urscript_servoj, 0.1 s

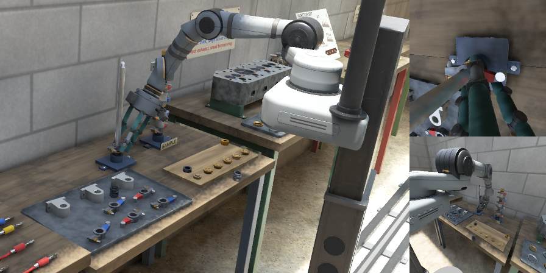R joints 59 -57 86 62 49 34 -90, 656 -31 61, 25 40 -88, 51 -83 -23, 37. Torso joints 840. Base. Camera -172 1478 812, 31 -87 -37, -92 -38 12
servoj([1.0301, -0.9955, 1.5025, 1.0893, 0.8583, 0.5857, -1.5780])
rq_move(181)
set_torso([0.840])
set_base([0.000, 0.000, 0.0000])

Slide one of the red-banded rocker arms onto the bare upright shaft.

servoj([1.0342, -1.0027, 1.4970, 1.0954, 0.8599, 0.5747, -1.5749])
rq_move(152)
